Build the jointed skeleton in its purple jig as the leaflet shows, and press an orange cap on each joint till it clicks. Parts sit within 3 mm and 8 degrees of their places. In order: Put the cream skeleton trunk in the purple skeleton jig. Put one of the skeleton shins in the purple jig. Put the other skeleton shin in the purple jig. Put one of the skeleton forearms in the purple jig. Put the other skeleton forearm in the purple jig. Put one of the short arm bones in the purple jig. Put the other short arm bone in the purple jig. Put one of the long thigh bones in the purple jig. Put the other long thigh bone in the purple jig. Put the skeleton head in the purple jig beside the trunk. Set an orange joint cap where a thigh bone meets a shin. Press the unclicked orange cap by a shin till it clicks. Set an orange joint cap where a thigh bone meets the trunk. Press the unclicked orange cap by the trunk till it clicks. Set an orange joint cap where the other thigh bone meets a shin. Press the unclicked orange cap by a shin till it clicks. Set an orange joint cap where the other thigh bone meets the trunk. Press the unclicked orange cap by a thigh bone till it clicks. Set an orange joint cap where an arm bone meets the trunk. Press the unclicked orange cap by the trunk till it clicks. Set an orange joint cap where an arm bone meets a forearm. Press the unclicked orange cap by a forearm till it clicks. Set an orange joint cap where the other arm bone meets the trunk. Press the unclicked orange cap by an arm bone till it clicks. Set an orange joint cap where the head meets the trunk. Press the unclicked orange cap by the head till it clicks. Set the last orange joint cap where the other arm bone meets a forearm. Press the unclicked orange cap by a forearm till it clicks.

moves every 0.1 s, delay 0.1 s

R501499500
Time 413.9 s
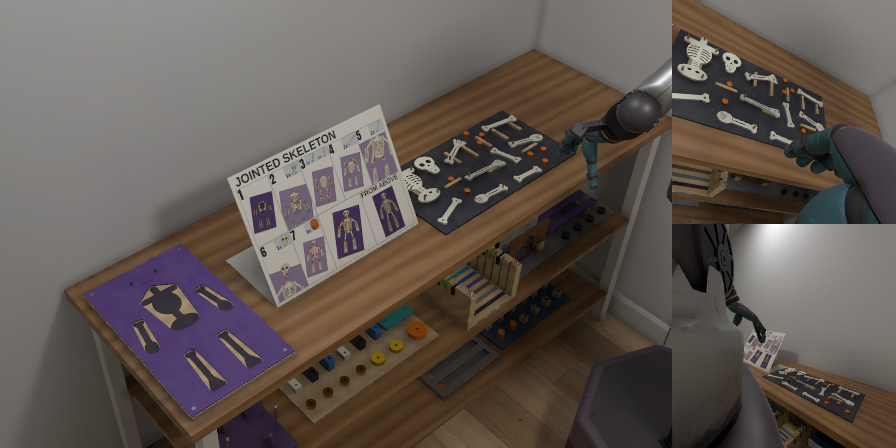C541 R627778608500600500467500594096t515488623i521606624m504606625r487607622l472604602e702670607

Rm500498500
Ri498500500m500481499r500489501l500498501
R501500500i496500500m500456485r500458494l502476507
Ri495500500m502445462r502437467l506446496
Rm502459456r503450448l507439468
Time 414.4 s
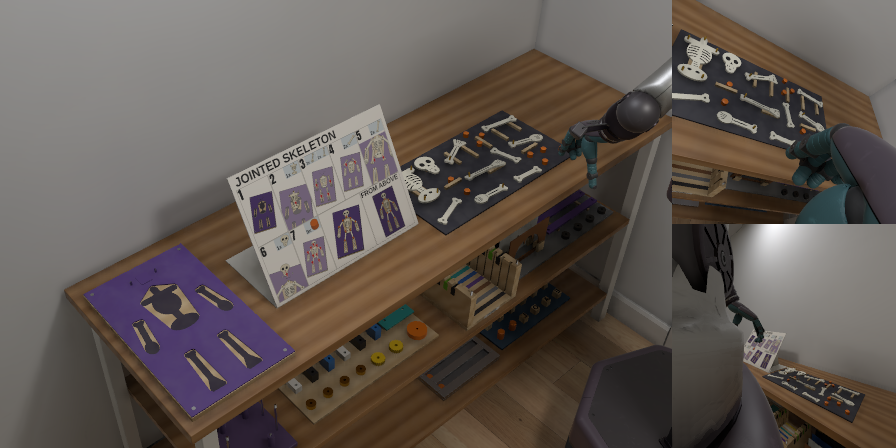C541 R627778608500600500467500594086t515488623i518605624m504572617r487577620l473589608e702670607

Ri498500500m502483469r502477457l505462455
Rl501489465
Rm500499494l500500486
Rt500501500i500499500m500500496r500501495l500501494
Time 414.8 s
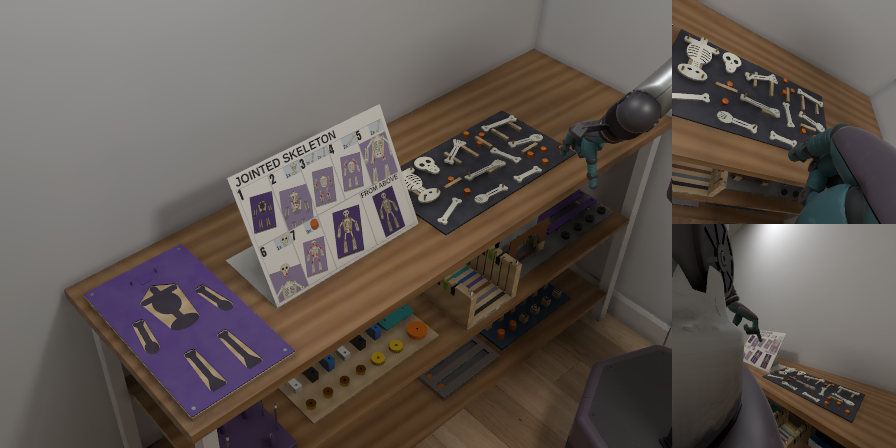C541 R627778608500600500467500594072t515488623i516605624m506544578r490539571l478538564e702670607

R499502503500499500500t500512501i500489501m500500497
R496506506500497500500t500514501i500488501
R493511510500493500500t500513499i500485495
R490515514500487500500t500511493i500486488
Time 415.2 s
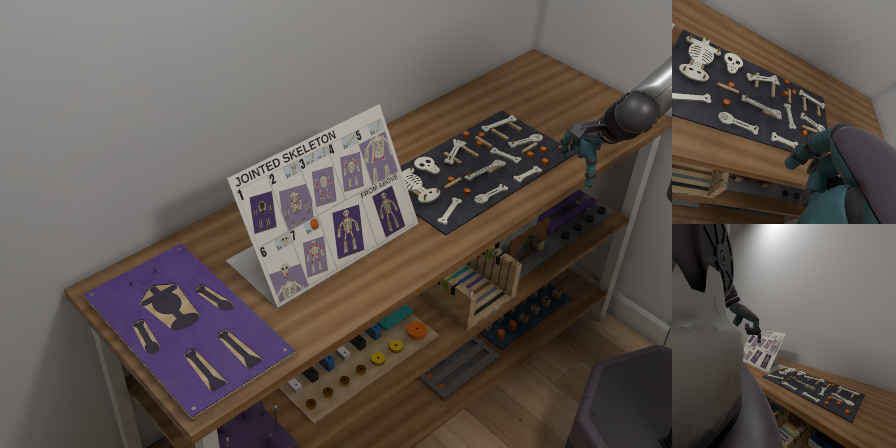C541 R626780608500600500465500594054t515500624i516594625m506544575r490540566l478539560e701670607

R488517516500482500500t500513485i500487483
R486519518500478500500t501511485i501490488
R486520519500476501500t501511489i501490494
R485521519500474501500t501510495i501490499
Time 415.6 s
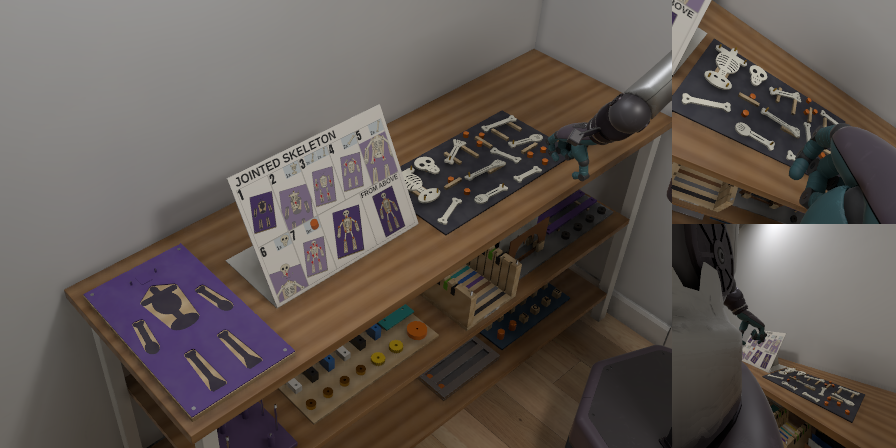C541 R622785614501600500447500585030t516515609i516576608m506544575r490540566l478539560e699671609

R485521519500474501500i501495500
R485521519500474500500t500503499i500496500
R485521519500474500500i500498500
R485521519500474500500
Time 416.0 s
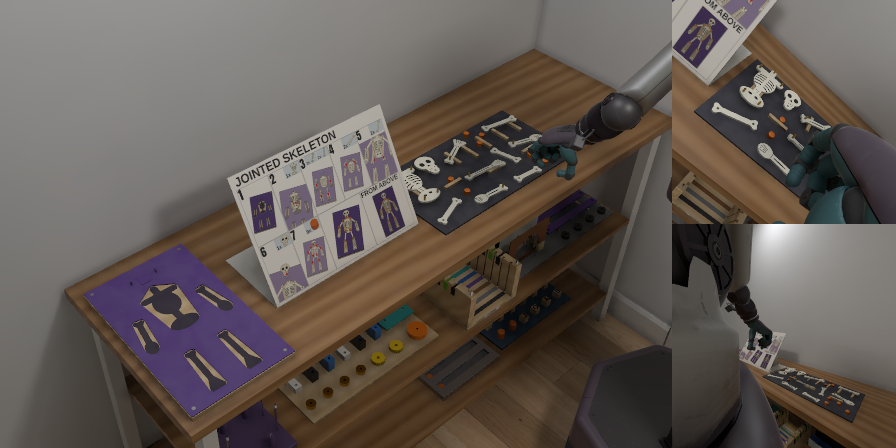C541 R616792620500600500425500566018t517524606i517568608m506544575r490540566l478539560e695672612

R485521519499474501500t501503500
R485521519499474501500t500501500i500498499l501500499
R486521519499474500500t500505499i501494498m500500498r500500498l501500498
R486521519500474500500t500501500i500497499m500500499r500500499l500500499
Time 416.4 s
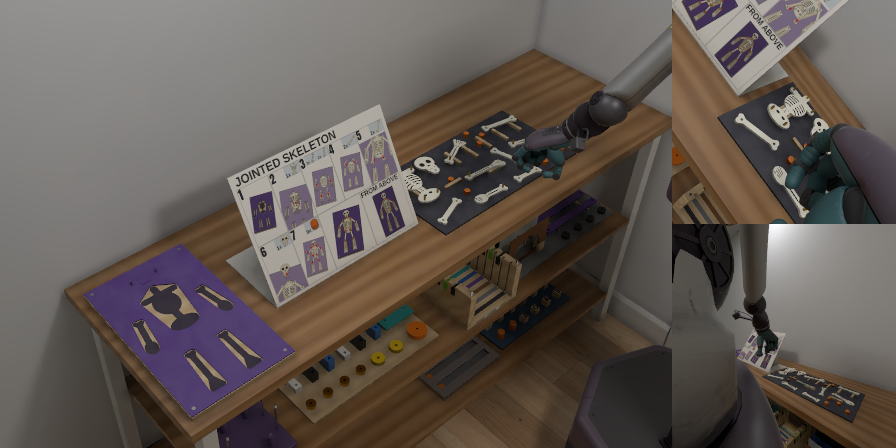C541 R611799626500600500409500542015t517525606i517567607m506544574r490540566l479539560e689675616

R486521519500474500500t501505499i501495499m500500498r500500498l500500498
R485521519500474501500t500500501i499503501m500500501r500500501l500500501
R484520519500474501500
R484520519500474501500t500498501
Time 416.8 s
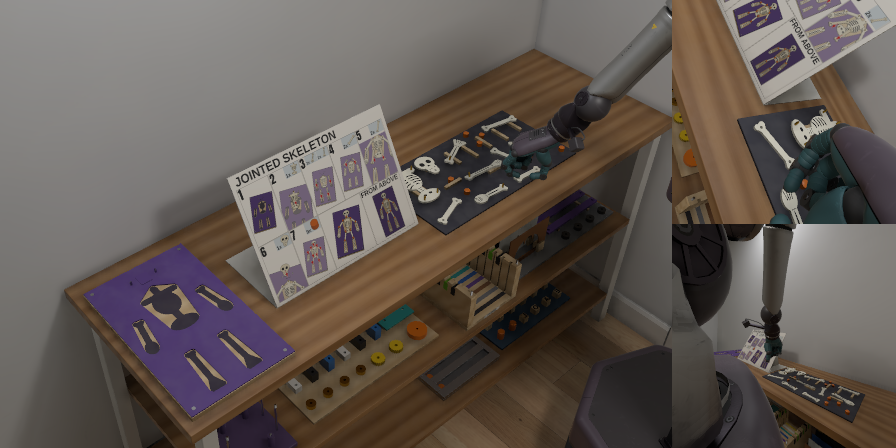C541 R606807632501600500401501514011t517528606i518564607m506543573r490540565l479539559e684681631

R485519519500474501500
R485519518500475501500
R487518517500477501500e491529533
R488517515500480501500e489525522
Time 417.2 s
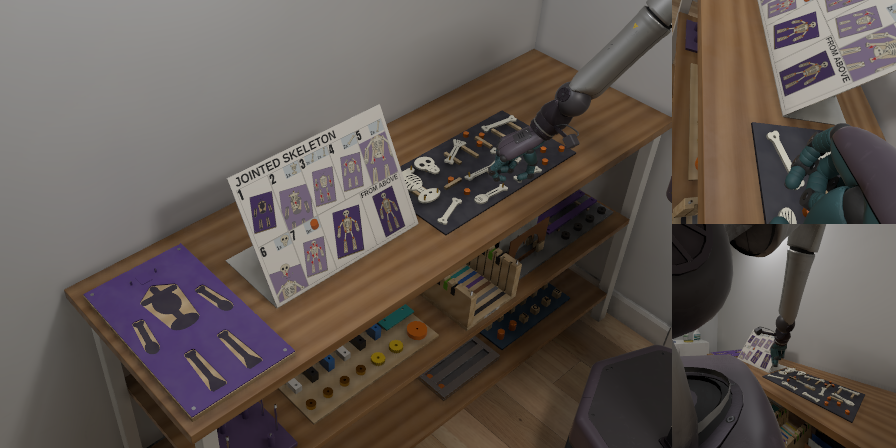C541 R600813638500600500401501485013t517527607i517567608m506544574r490540566l479539560e682691648

R490515514500485500500
R491513512500490500500
R493509508500494500500
hold
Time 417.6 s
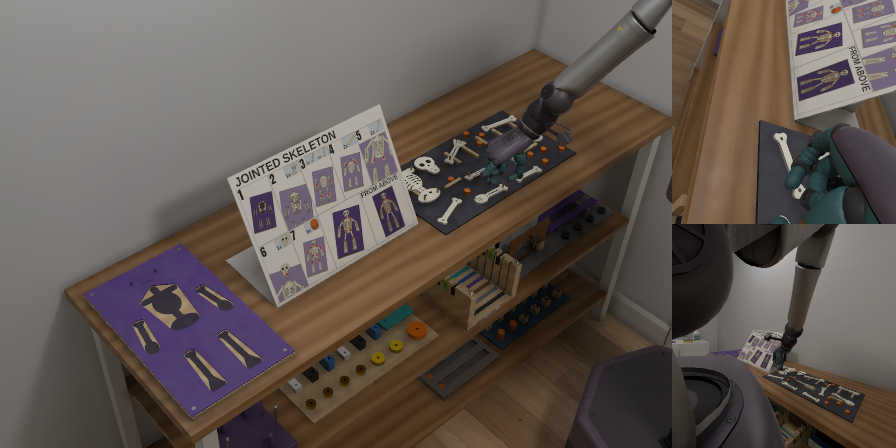C541 R597818643500600500405501469013t517527607i517567608m506544574r490540566l479539560e678698653

hold
R501500500
hold
hold
hold
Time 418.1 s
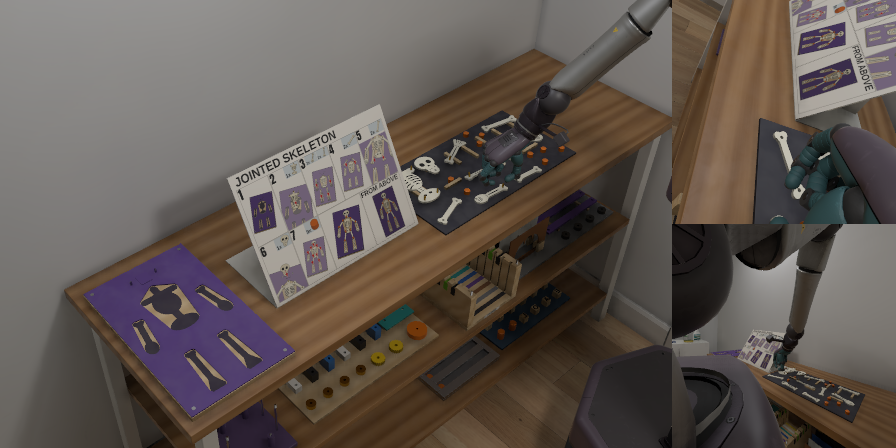C541 R596819644500600500405500468013t517527607i517567608m506544574r490540566l479539560e677699654

hold
R502498499
R502498498
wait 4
B500503501
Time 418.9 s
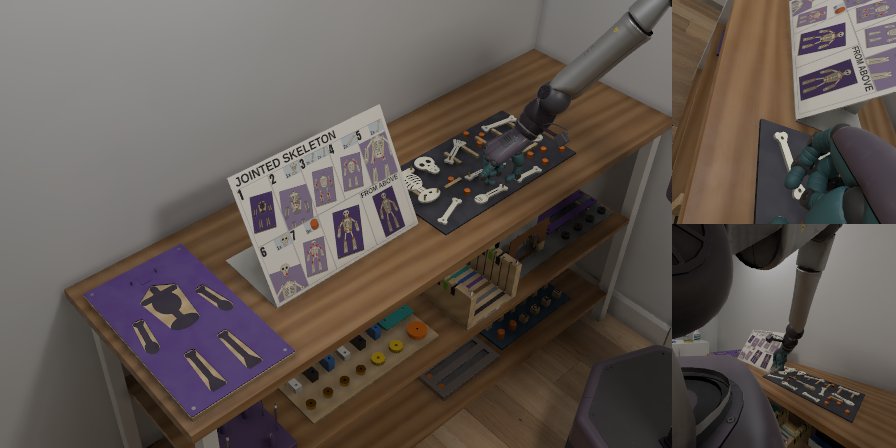C541 R596819643500600500405500468013t517527607i517567608m506544574r490540566l479539560e677699654

B500509503
B500516505
B500522507
B500528509
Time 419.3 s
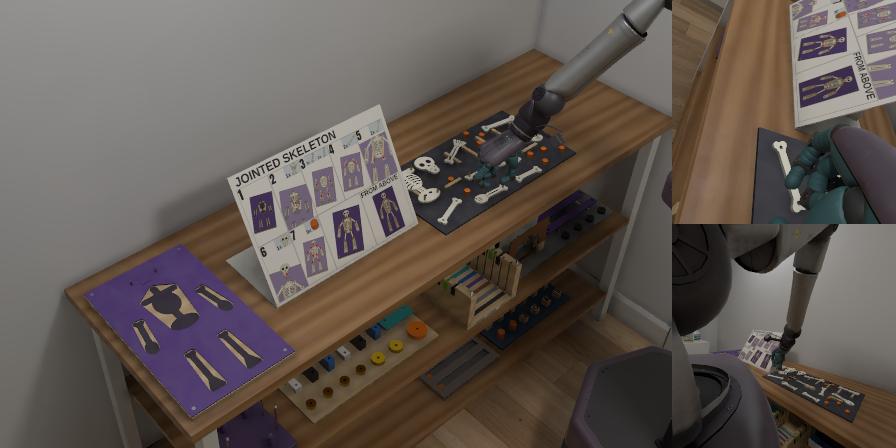C541 R591819640500600500406500467013t517527607i517567608m506544574r490540566l479539560e673699652

B500533510
B499538512
B499543514
B499548515
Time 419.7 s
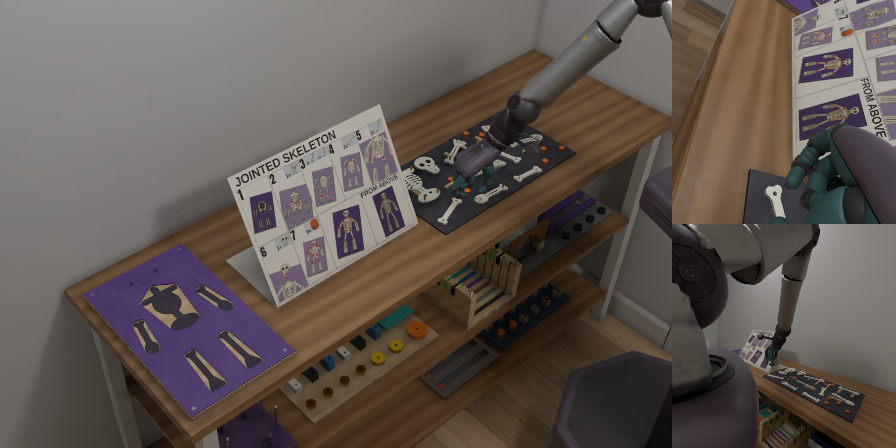C541 R576819631500600500407500464013t517527607i517567608m506544574r490540566l479539560e658699646

B499553516
B499556518
B499559519
B499562520
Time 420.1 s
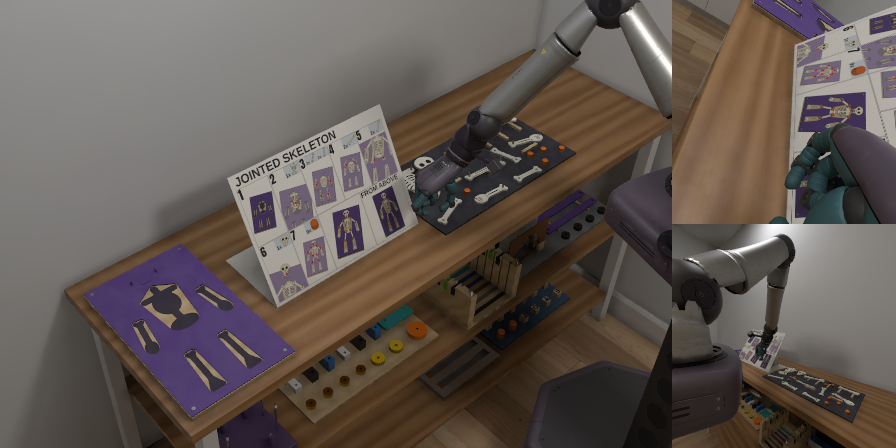C541 R552819614500600500409500459013t517527607i517567608m506544574r490540566l479539560e635699634

B499565520
B499567521
B499569521
B499570522
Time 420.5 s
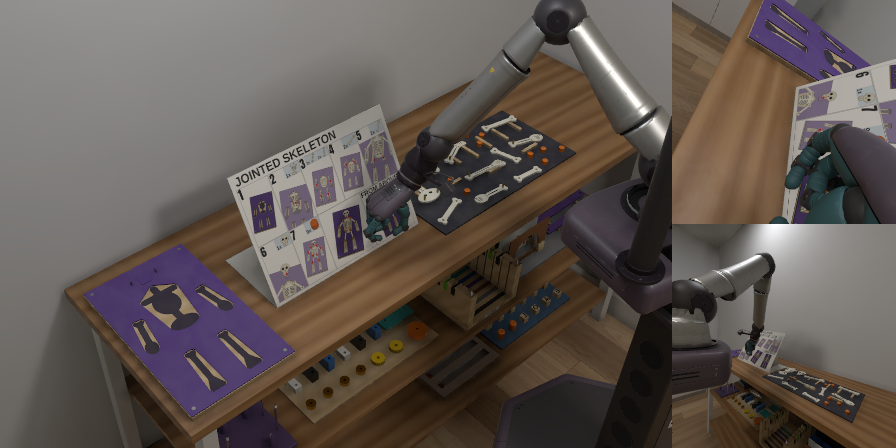C541 R525819593500600500411500453013t517527607i517567608m506544574r490540566l479539560e606699619

B499570522
B498569522
B498568522
B499567521
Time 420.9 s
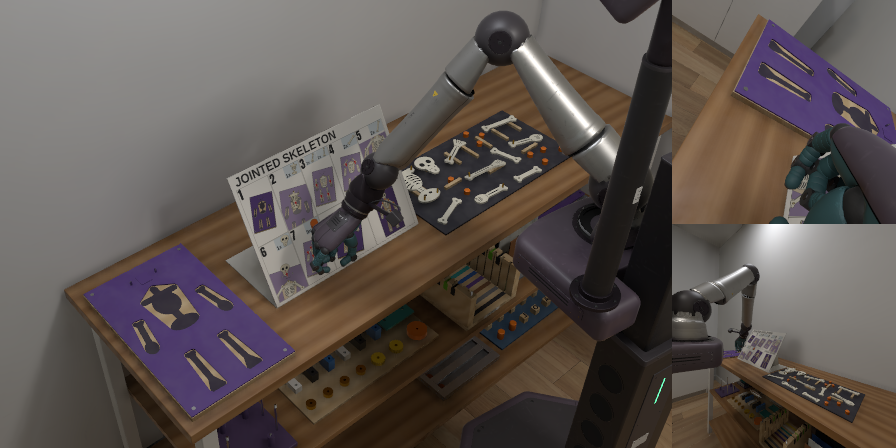C541 R497819569500600500415501448013t517527607i517567608m506544574r490540566l479539560e577699600

B499565521
B499563520
B499560519
B499557518
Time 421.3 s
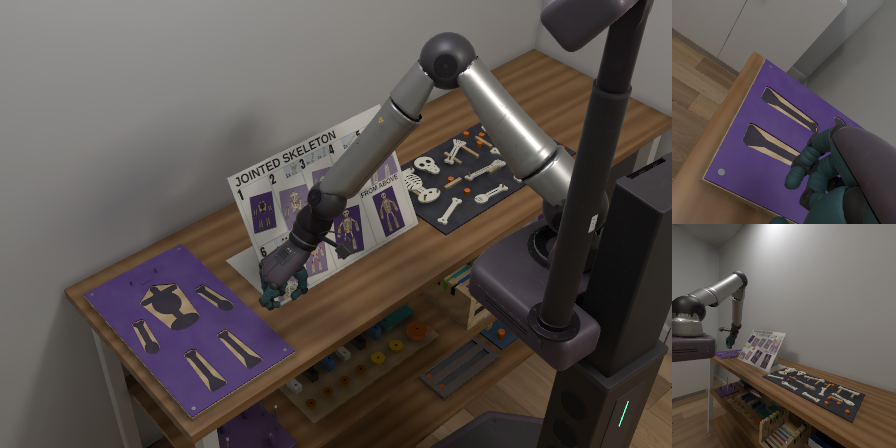C541 R473819545500600500418501443013t517527607i517567608m506544574r490540566l479539560e550699580

B499553517
B499549515
B499544514
B500539512
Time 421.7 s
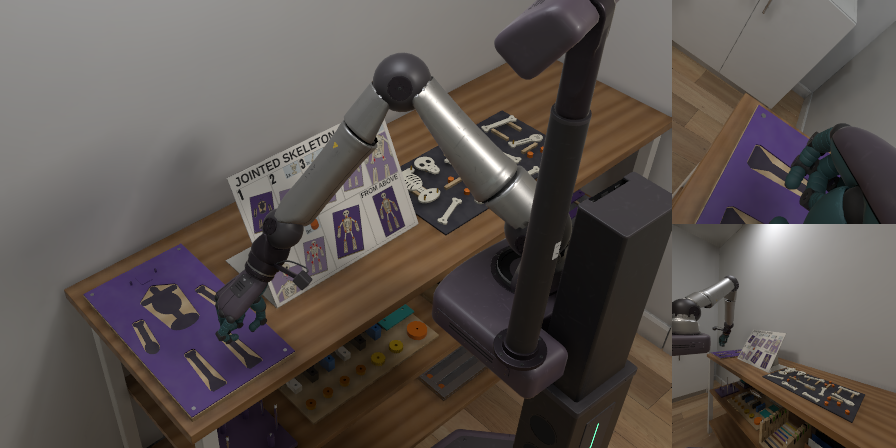C541 R454819524500600501421501439013t517527607i517567608m506544574r490540566l479539560e529699563

B500534511
B500529509
B500523507
B500516505
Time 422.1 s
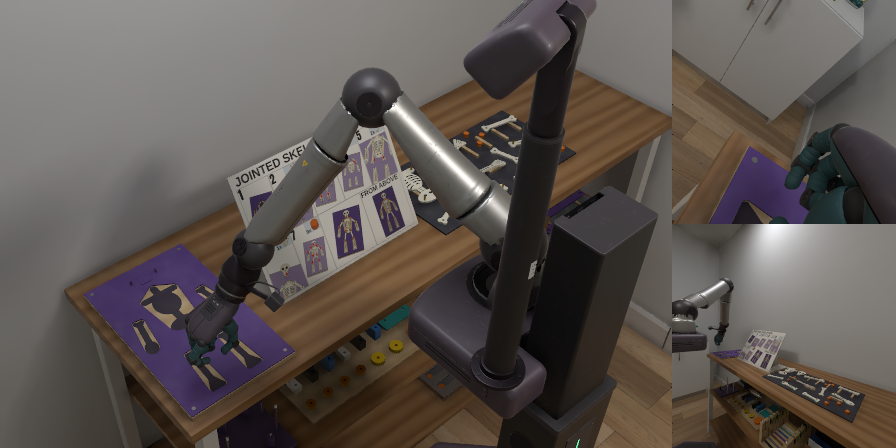C541 R443819511500600501423501436013t517527607i517567608m506544574r490540566l479539560e516699551

B500510503
hold
hold
R501499500
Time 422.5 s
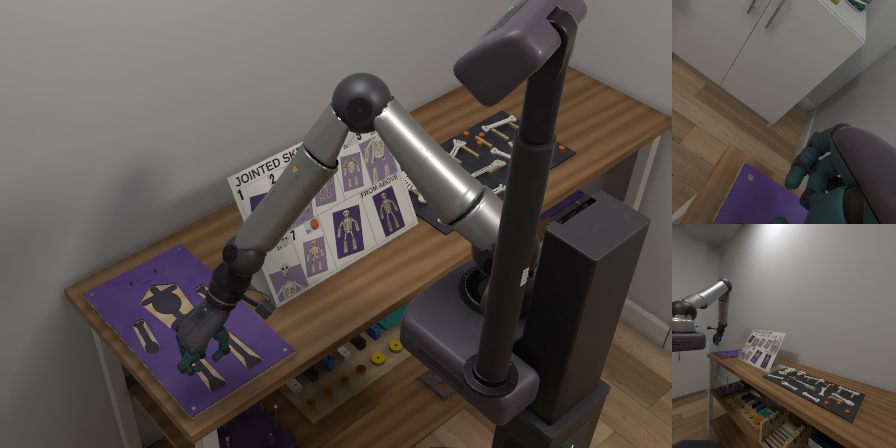C541 R440819508500600501424501436013t517527607i517567608m506544574r490540566l479539560e512699547

hold
hold
R501494500
R502488500
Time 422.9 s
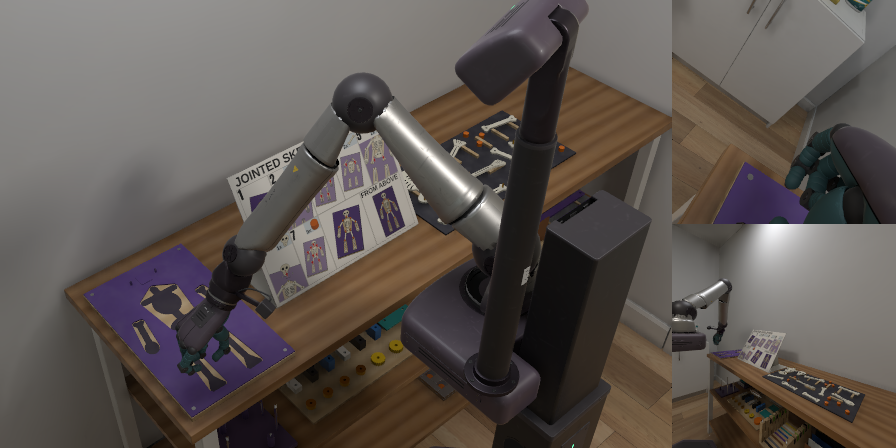C541 R440819508500600500424500436013t517527607i517567608m506544574r490540566l479539560e512699547

R502476500
R502466499
R502457499
R502452498e524471478
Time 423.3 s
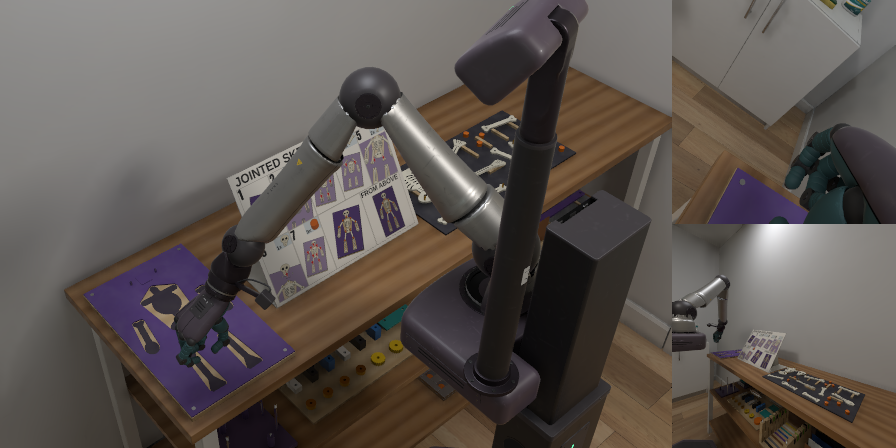C541 R441811508500600500423500436013t517527607i517567608m506544574r490540566l479539560e515695544

R502455498
R503461498
R502470499
R502479499
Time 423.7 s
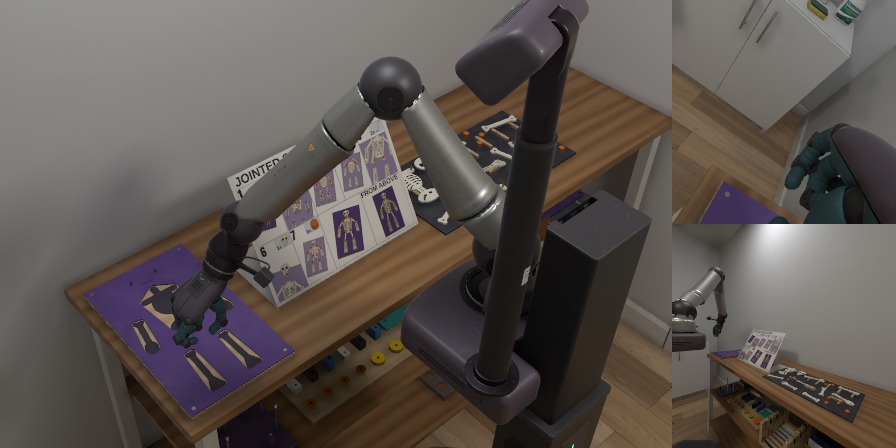C541 R441798507500600500423500436013t517527607i517567608m506544574r490540566l479539560e522686537

R502487500
hold
hold
hold
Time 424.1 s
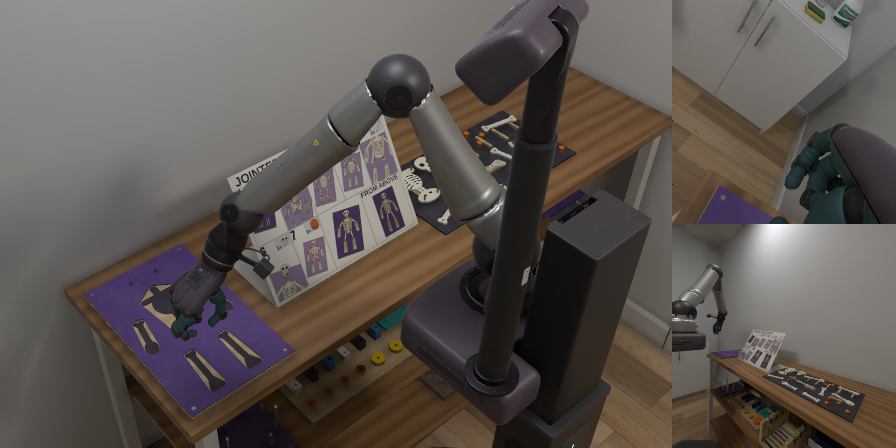C541 R441794507500600501423500436013t517527607i517567608m506544574r490540566l479539560e525683535

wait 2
R501499501
R500498502500501501500
R499498504499501502500
R498497507499502503500e502500503
R498496510499503504500e502499502
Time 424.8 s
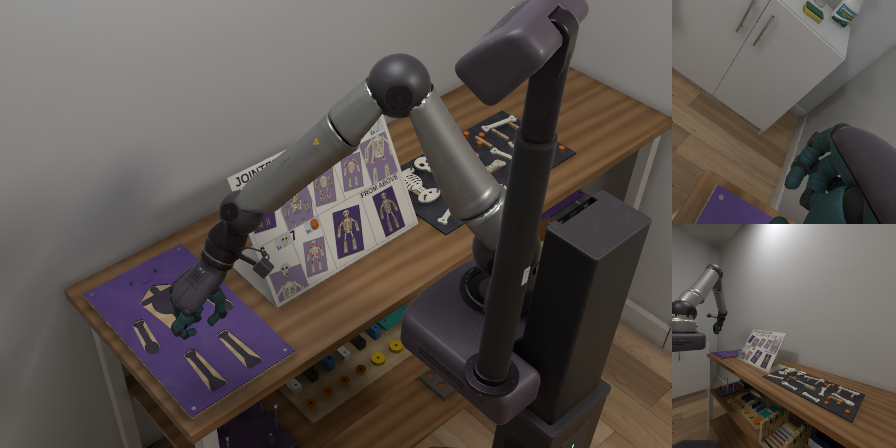C541 R441793508500600500423500436013t517527607i517567608m506544574r490540566l479539560e525683535

R497495512499504505500e504498502
R496494515499505506500e504498503
R495494519499506506500e505498504
R495493523499507507500e505498504
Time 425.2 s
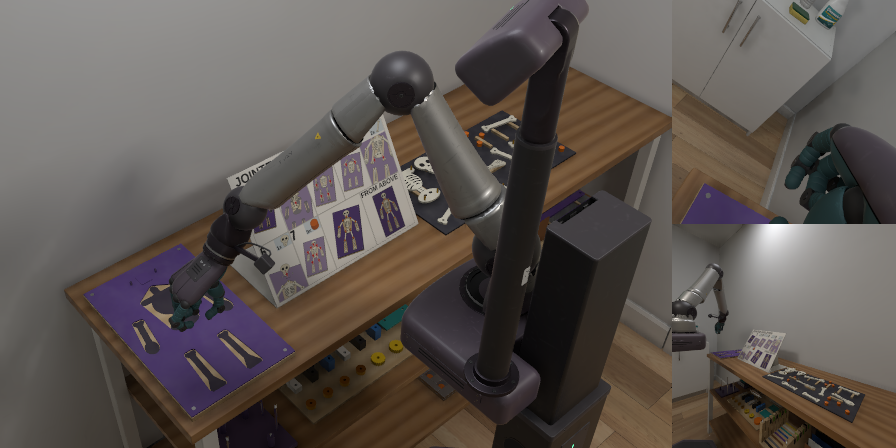C541 R439792511495600499421495439013t517527607i517567608m506544574r490540566l479539560e527683536

R494492527500508507500e506497505
R495492531501509508500e507497506
R496492535502510508500e508496506
R497493541503512508500e509496506
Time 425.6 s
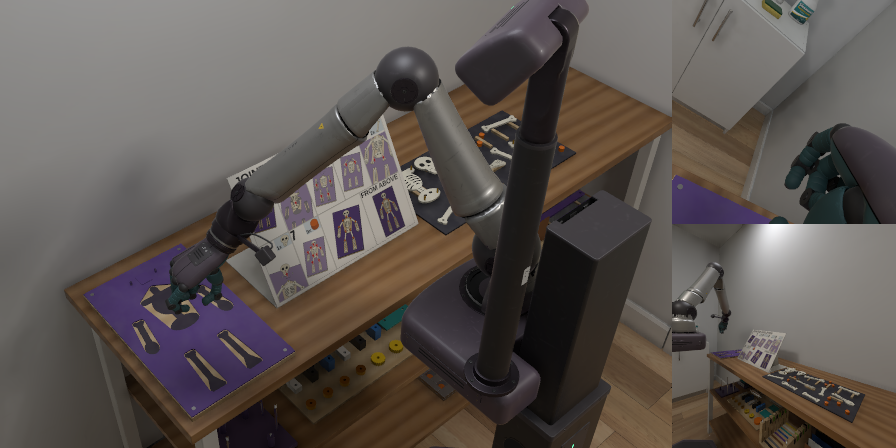C541 R436790519487599499417489446013t517527607i517567608m506544574r490540566l479539560e529682538

R499493546504513508500e509496506
R502494550505514507500e510496506
R506495554506515506500e511496506
R511496557507517504500
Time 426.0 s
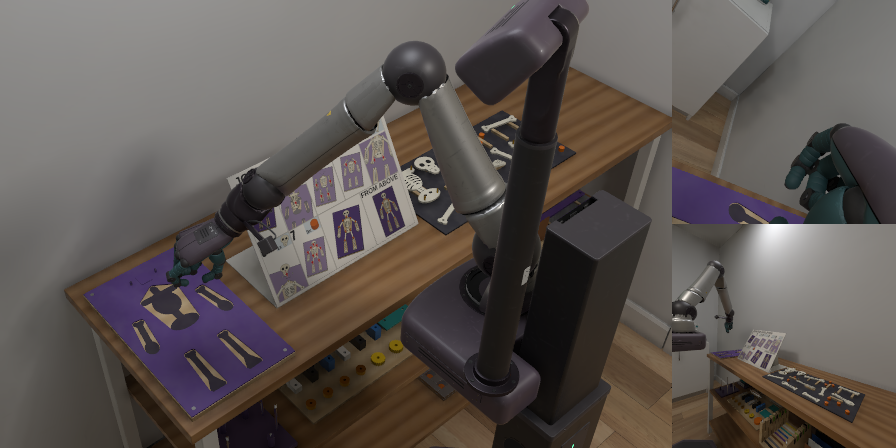C541 R435788533479598505411483457013t517527607i517567608m506544574r490540566l479539560e532680540

R516498560507518502500
R522499562508518501500e513495506
R527501562508518499500e513495506
R534503562507519497500e514495506
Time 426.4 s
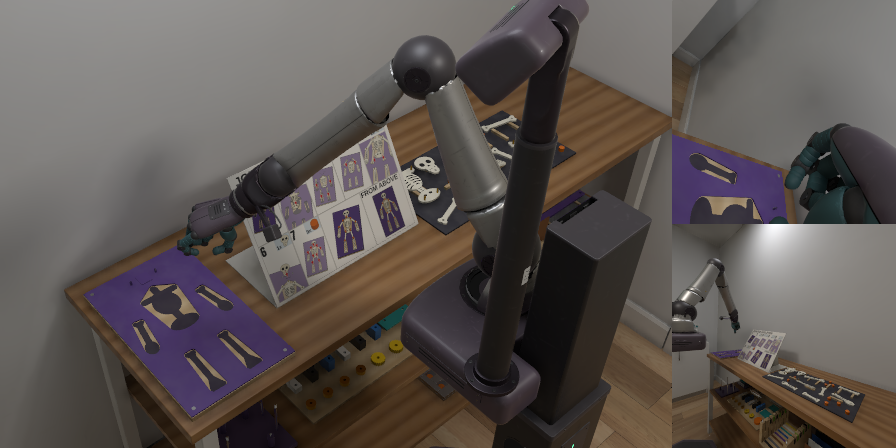C541 R439787553477596517405482473013t517527607i517567608m506544574r490540566l479539560e536679542

R539505560506519494500e514495505
R545506557505519493500e514495504
R549507552504518491500e514495503
R553509546503517490500e514495502
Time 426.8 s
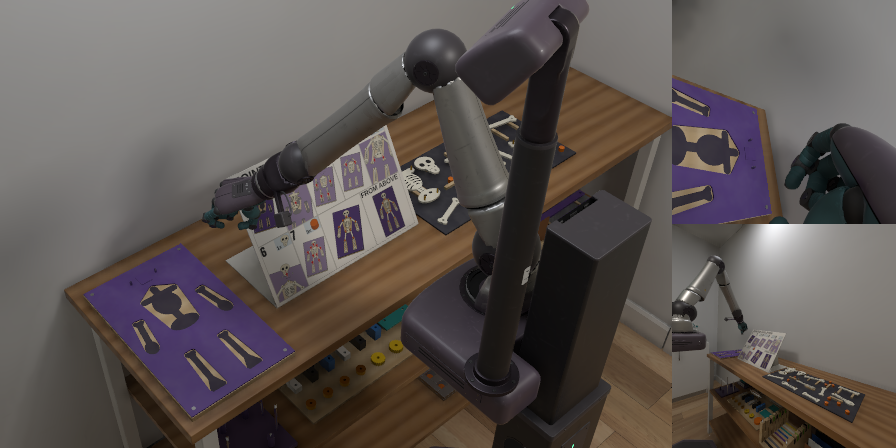C541 R450789573486595528401488493014t517527607i517567608m506544574r490540566l479539560e540677544

R556510540501516489500
R557510534499515489500
R557510527497513490500e514495501
R556509521495512490500e514495501
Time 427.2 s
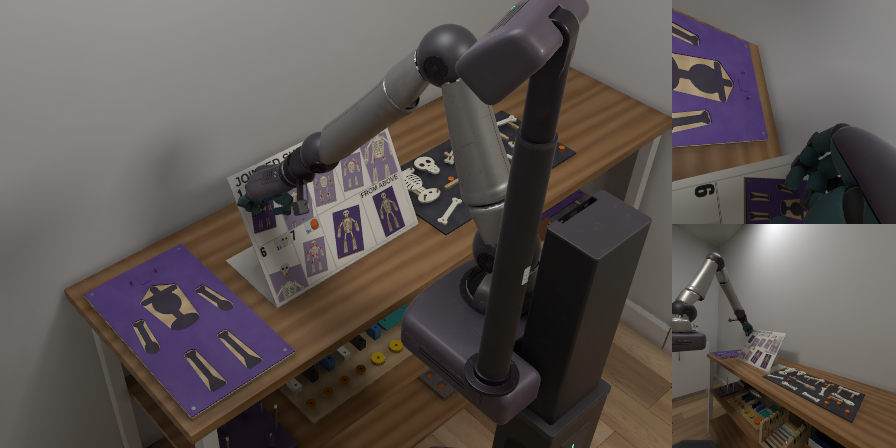C541 R468792587502595531401499511014t517527607i517567608m506544574r490540566l479539560e545675544

R553509515493511492500e514495500
R550508510492510493500e513496500
R546507505491509495500e513496499
R541505502491508497500e512496498
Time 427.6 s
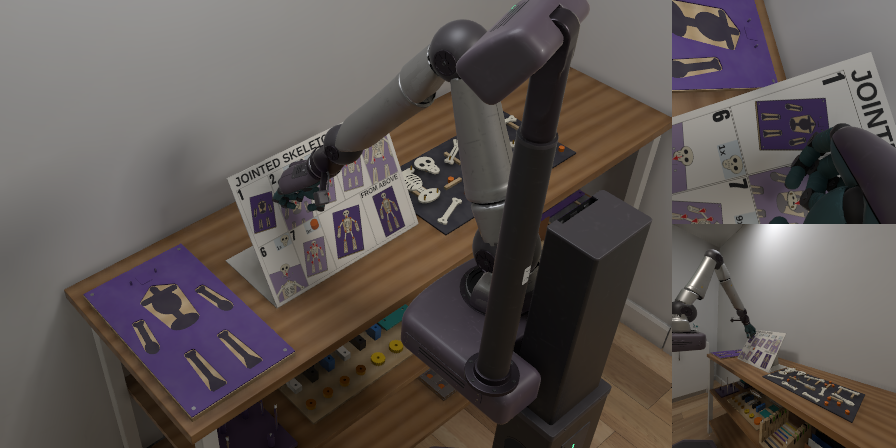C541 R485795593515596523403510524014t517527607i517567608m506544574r490540566l479539560e550674545

R537504500490507499500e512496498
R532502498491506500500e511497498
R527500498491505502500e510497497
R523499497493505504500e510497497
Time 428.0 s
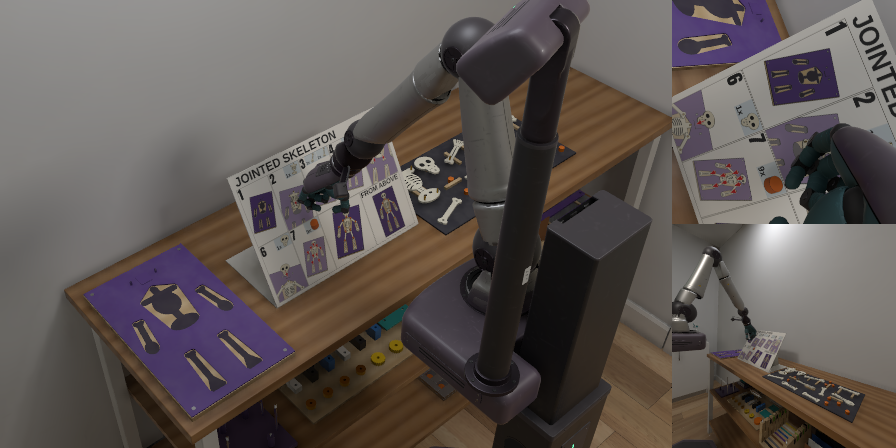C541 R498797593519597512406515530014t517527607i517567608m506544574r490540566l479539560e554673544

R520498498494504505500e509497497
R517497498495504506500e509497497
R514496500496504506500e508498497
R511495501496504507500e507498498
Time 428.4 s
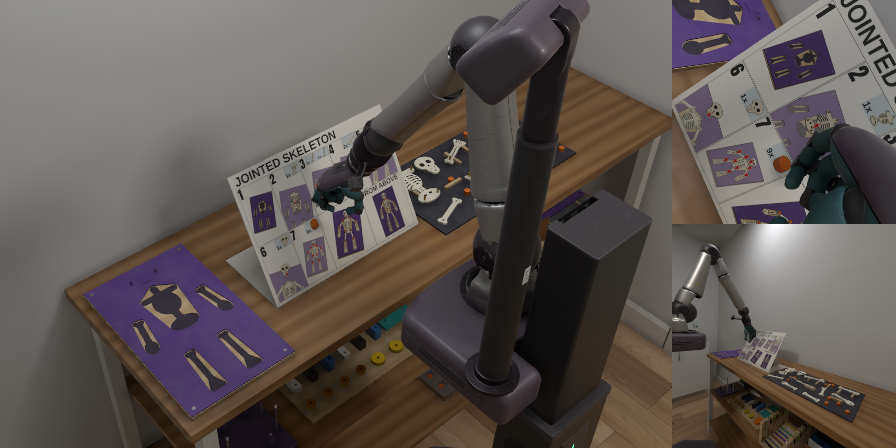C541 R504797592515599503407513534014t517527607i517567608m506544574r490540566l479539560e557672543

R510495502497504507500e507498498
R508495502499503507500e506498498
R507495503500503506500e505498498
R506495503500503506500e505499498
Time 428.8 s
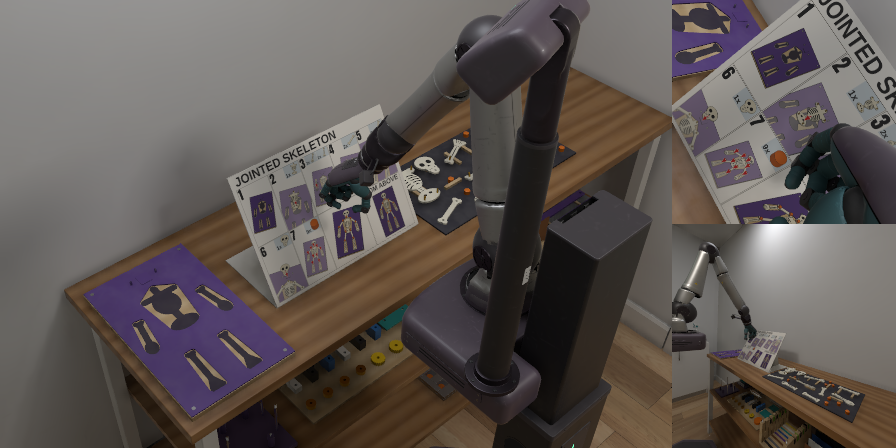C541 R507795592508600499408508538014t517527607i517567608m506544574r490540566l479539560e560671543

R505495504500503505500e504499498
R505496503500502504500
R504496503501502503500
R503497502
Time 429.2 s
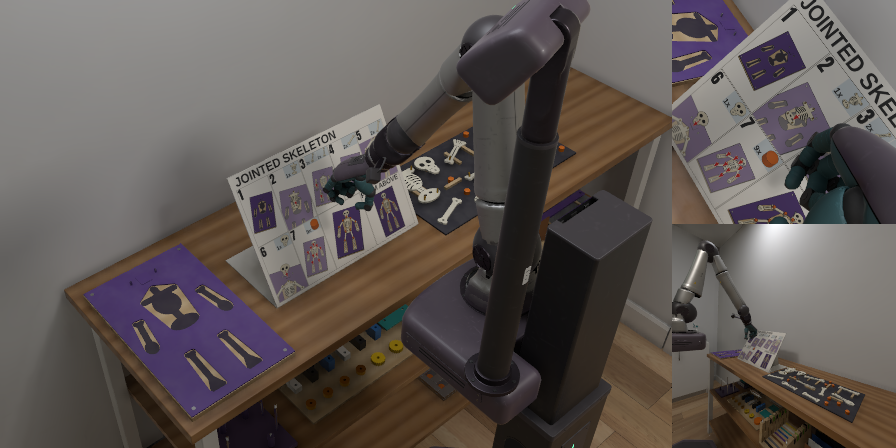C541 R508794593502600499409502540014t517527607i517567608m506544574r490540566l479539560e561671542

R502498501500501502500
hold
hold
R501499500500500500500
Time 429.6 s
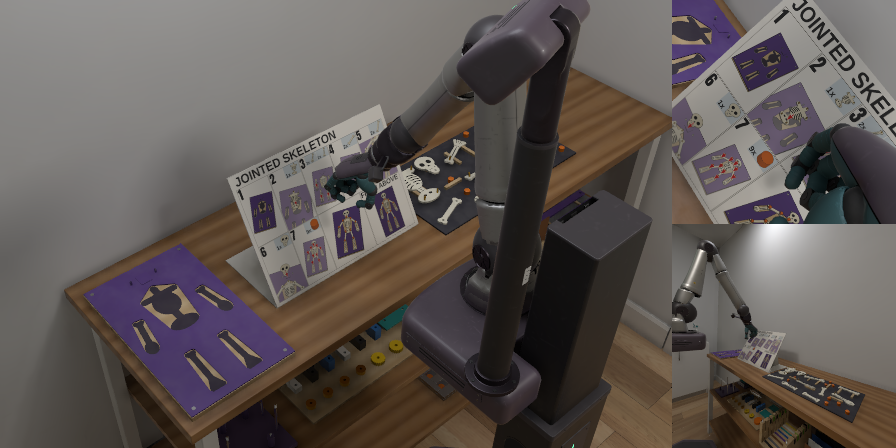C541 R509793594500600500409500542014t517527607i517567608m506544574r490540566l479539560e562671542

hold
hold
R502501499
R505506497
